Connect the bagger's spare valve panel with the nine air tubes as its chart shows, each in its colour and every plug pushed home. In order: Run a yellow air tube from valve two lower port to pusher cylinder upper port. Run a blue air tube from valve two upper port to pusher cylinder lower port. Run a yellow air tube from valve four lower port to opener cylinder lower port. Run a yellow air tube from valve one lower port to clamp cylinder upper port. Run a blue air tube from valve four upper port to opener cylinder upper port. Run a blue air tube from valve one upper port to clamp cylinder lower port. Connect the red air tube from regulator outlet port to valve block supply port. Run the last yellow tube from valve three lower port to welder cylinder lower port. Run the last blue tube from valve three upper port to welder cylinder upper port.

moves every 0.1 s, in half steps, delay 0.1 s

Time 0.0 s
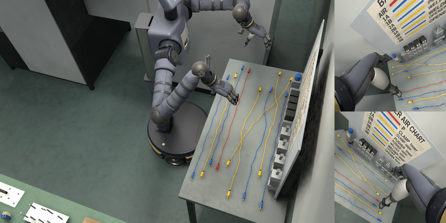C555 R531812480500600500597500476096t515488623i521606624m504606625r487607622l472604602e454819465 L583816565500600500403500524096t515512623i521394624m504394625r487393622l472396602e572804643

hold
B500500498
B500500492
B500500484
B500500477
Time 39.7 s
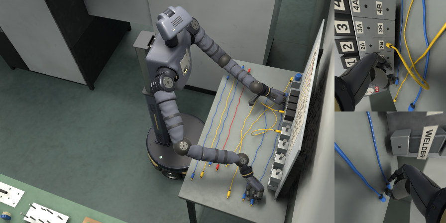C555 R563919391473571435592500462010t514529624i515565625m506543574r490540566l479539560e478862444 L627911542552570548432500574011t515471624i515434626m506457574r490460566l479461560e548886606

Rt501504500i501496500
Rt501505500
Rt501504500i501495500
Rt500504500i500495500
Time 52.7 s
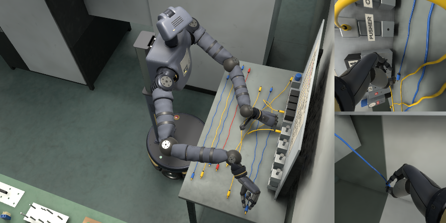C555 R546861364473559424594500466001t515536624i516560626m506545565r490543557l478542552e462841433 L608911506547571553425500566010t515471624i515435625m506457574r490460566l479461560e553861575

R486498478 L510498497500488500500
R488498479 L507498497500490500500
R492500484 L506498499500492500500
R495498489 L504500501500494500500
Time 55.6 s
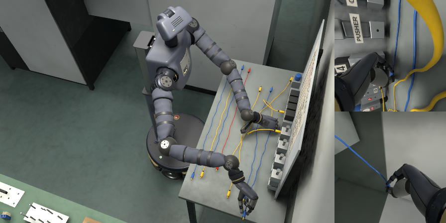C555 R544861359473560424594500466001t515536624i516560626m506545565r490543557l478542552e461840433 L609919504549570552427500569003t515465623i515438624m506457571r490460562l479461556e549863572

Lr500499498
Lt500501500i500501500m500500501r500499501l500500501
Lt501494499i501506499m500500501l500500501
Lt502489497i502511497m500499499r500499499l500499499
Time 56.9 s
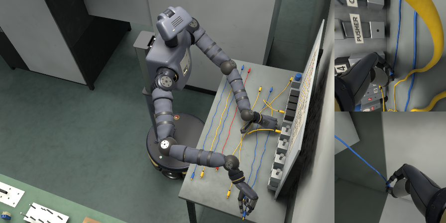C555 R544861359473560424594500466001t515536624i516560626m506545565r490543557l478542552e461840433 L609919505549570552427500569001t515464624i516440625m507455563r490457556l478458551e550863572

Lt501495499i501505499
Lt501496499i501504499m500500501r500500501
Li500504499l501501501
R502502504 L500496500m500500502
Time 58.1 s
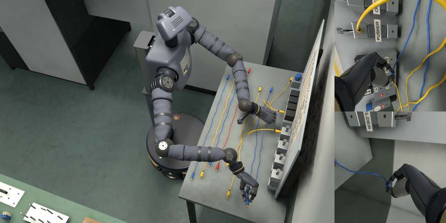C555 R553879382487561422598499482001t515536624i516560626m506545565r490543557l478542552e456846434 L605902508556570544438500579002t515464624i516440625m507455565r490457558l478459553e563857588

R530562583503484500500e504520505 L484456523502524501500t502488496i502512496l500499499
R527560583503480500500 L485462524502526501500t502486496i502513496m500500499r500500499l500499499
R521550581505472496500 L484468523499526502500t502486495i502513495
R509540577505466496500 L483472524500524500500
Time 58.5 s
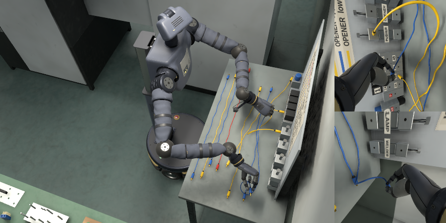C555 R559893401499563423600498497001t515535624i516560626m506545565r490543557l478542552e456850435 L602892512564570532455500589001t515464624i516440625m507455563r490457556l478458551e569855600

R498524565505464496500t501508498i502492498r500499500 L481476526500524500500
R493512554505464496500t500507498i501492498 L483478527500526500500t501490497i501509497
R489504546505464496500t501509497i501491497 L486480527502526501500t501489496i501510497
R487498542507462497500t501510497i501489497m500500499r500501499 L487482525502524501500t501490497i501509498
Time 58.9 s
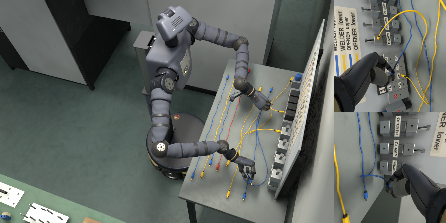C555 R560897415521566428597495524001t515535624i516559626m506545565r490542558l478542552e448846435 L598887517569570519473500596001t515464624i516440625m507455563r490457556l478458551e572852612

R490498542507462497500t501512496i502488496m500500498l501500499 L491484523500524500500t501494498i501506498
R496498544506464495500t501513496i502487496 L494486523500526500500m500500501r500500501l501501501
R506498551506464495500t502512496i502489496r500500499 L499490522499526502500
R513500558507462497500t502513496i502487496 L505492521499526502500m500500502e504478550
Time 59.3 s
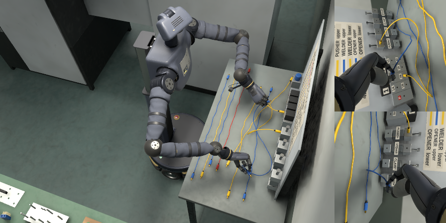C555 R559897425542568440586491550001t515536624i516559626m507545563r490543557l478542551e443840434 L596884522571570505492500600002t515464624i516440625m507455563r490457557l478459551e573849624

R526502567507462497500t501509497i501492497 L512494518500526500500i501506499e504474547
R535502572505464496500t501510497i501491497 L516498516500524500500
R540504571504468498500t501509497i501492497 L518502513500522500500
R544504569504472498500t501508498 L519504511502520501500l500500501
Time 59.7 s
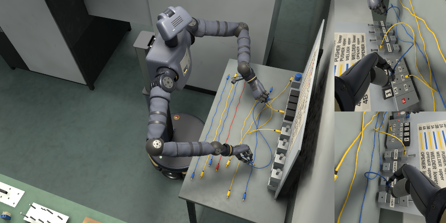C555 R565898441558569457569487572001t515535624i516559626m507545563r490543556l478542551e450838433 L599883525571570492511500599002t515464624i516440626m507455565r490457557l478459552e573845633

R541504563504474498500t501507498i501493498m500500501r500500501l500500501 L520506507500518500500
R532504548504482498500e550478499 L519508504499514502500
R526504536503486500500t501508498i501492498 L515508503499510502500
R523506536503486500500i501493498m500500501e514542508 L513506502500510500500
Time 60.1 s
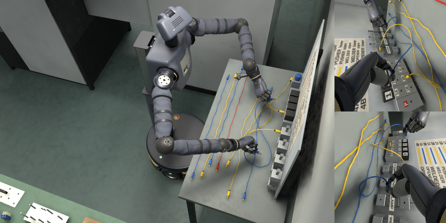C555 R574899454565569468556484581002t515535624i516559626m507545564r490543557l478542552e463832432 L603884526569570483523500597002t515464624i516440626m507455565r490457557l478459553e573842637

R524500535504484498500i501492498e499578512 L514508500500510500500
R532512545510480497500t501510497i502490497 L521518498500510500500
R557514558517476490500t501511496i502489496m500500499r500500499 L532522493500512500500t501493498i501507498
R561534556523480489500t501510497i502490497l500500499 L535534496500510500500
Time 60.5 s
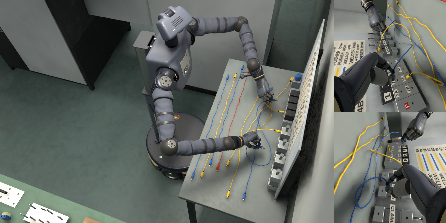C555 R581901463570569480545479587001t515536624i516559626m507545565r490543557l478542552e466851436 L607887526568570478531500595002t515464624i516440626m507455565r490457557l478459553e574840636

R557536541524488487500t501511496i501489496 L535528493500506500500i501506498r500500501
R547532526521494488500t501509498i501490497m500500499 L526526491500504500500
R536528518520496490500t501507498i501492497 L519520491
R527522514516498492500i501492498m500500501r500500501l501500501 L515518493500502500500
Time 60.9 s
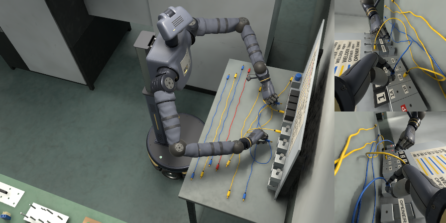C555 R594908472576564498535460585001t515535624i516559626m507545563r490543557l478542551e474870448 L614893524567570475535500594002t515464624i516440625m507455565r490457558l478459553e574840633

R521516512511498495500 L513516495
R514510508505500496500 L510508497
hold
hold
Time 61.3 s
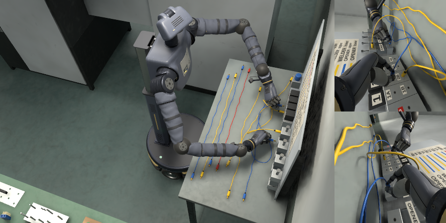C555 R598911474579562504533453582002t515535624i516559626m507545564r490543558l479542552e477875452 L616896523566570474536500593002t515464624i516440625m507455565r490457558l478459553e575840631

hold
hold
R503498500502498501500 L503500500500506503500
R504496498502498504500 L506500499500508503500
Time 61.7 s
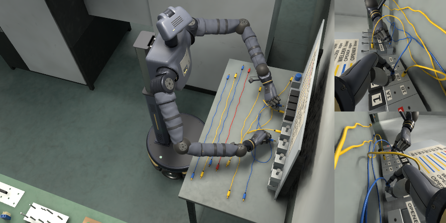C555 R597911474579562504533453582002t515535624i516559626m507545564r490543558l479542552e477875452 L616896523566570474537500593002t515464624i516440625m507455565r490457558l478459553e575838630

R505496496502498504500 L507496497500508503500
R503498495500498503500 L507496497500508503500e506470485
R505498496 L510496497
R508498496 L510498497
